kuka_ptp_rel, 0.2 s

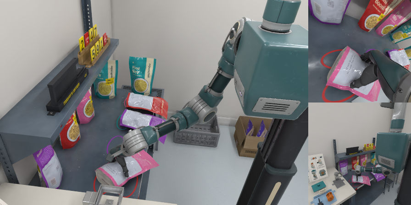R joints 15 6 -42 80 -18 -84 84, 484 -38 49, -7 5 -100, 74 -67 -8, 88, tips 14 -3 125, 21 100 126, 4 99 125, -13 98 121, -27 94 107. Torso joints 791. Base. Camera 315 654 850, 5 -83 -55, -99 -9 5

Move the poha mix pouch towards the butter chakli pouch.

PTP_REL {A1 0.56, A2 -4.49, A3 3.07, A4 -4.10, A5 -3.67, A6 -5.52, A7 9.23}
GRIP(86.6)
SET_thumb({thumb_x 0.6, thumb_y -2.0, thumb_z -0.7})
